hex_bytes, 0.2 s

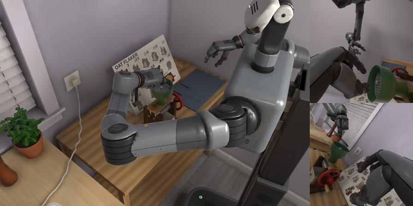R 279 783 1105, -48 87 -9, -87 -49 -9, 34, tips 17 11 124, 26 79 125, 6 44 75, -13 40 66. L 9 758 907, 12 77 62, -90 35 -26, 12, tips 17 -27 124, 25 -66 125, 6 -44 75, -13 -40 67. Base. Camera 1090, 0 69 72, 100 0 0

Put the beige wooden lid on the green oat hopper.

7A17078558E5737958B1A8017D08018047E98008008008008008008008778D46F880A82164EE1F800800800800800800800800800800800800800800800
